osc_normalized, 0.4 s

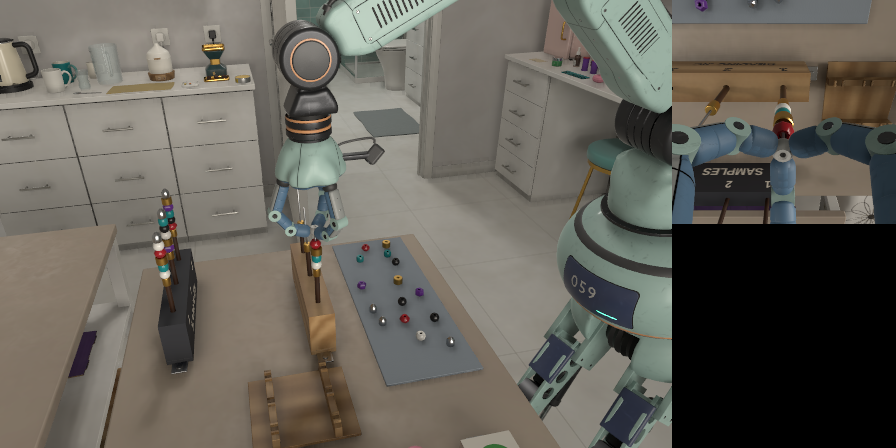R 544 -133 191, 0 0 -100, 73 69 0, 10, tips 0 -14 132, 11 6 131, -11 6 132. Base. Camera 816 456 562, -41 -78 -48, -88 48 -3

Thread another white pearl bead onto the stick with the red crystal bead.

[-0.001, 0.000, -0.039, 0.000, 0.000, 0.000, 1.00, 0.000, 0.007, -0.005, 0.003, -0.007, 0.001, -0.002, -0.007, -0.001, 0.000, 0.000, 0.000]
